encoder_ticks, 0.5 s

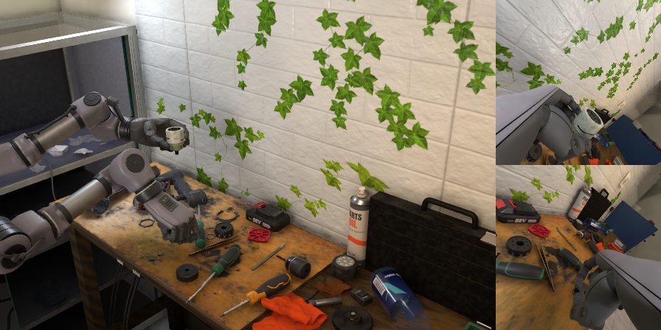R joints 32 -14 68 -47 -89 70, 603 -243 757, 0 0 -100, 38 -92 0, 1, tips 15 34 108, 22 55 110, 5 44 63, -12 41 57, -28 39 51. L joints 48 -20 61 52 -58 24, 689 -146 967, -16 -97 -17, -99 17 0, 33, tips 15 -21 124, 23 -72 125, 5 -65 125, -12 -43 56, -28 -40 51. Torso joints 328. Base. Camera -29 -1119 1462, 64 64 -43, 70 -71 -3
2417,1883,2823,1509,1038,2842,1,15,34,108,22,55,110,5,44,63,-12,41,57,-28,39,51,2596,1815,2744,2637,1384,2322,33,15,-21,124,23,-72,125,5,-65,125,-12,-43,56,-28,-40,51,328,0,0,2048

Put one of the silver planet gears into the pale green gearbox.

2442,1888,2958,1588,1033,2552,0,17,40,105,21,48,106,5,45,62,-12,43,56,-28,40,50,2602,1832,2648,2690,1425,2200,18,20,-63,107,21,-51,119,5,-45,117,-12,-43,56,-28,-41,51,329,0,0,2048
